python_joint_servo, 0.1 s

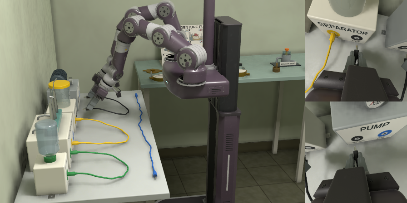R joints 13 21 68 72 -26 -18 14, 522 -269 79, 59 0 -81, 0 -100 0, 14. L joints -41 60 6 92 70 -26 -33, 523 -91 79, 61 0 -79, 0 -100 0, 14. Torso joints 784. Base. Camera 430 1860 843, -11 -93 -36, -99 12 -2
right.servo_j([0.236, 0.359, 1.189, 1.258, -0.454, -0.316, 0.245])
right.gripper.move(0.014)
left.servo_j([-0.713, 1.056, 0.103, 1.614, 1.217, -0.448, -0.582])
left.gripper.move(0.014)
torso.move(0.784)
base.move(0.000, 0.000, 0.000)

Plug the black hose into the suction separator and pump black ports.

right.servo_j([0.234, 0.430, 1.174, 1.209, -0.457, -0.328, 0.252])
right.gripper.move(0.000)
left.servo_j([-0.703, 1.107, 0.100, 1.561, 1.207, -0.441, -0.581])
left.gripper.move(0.000)
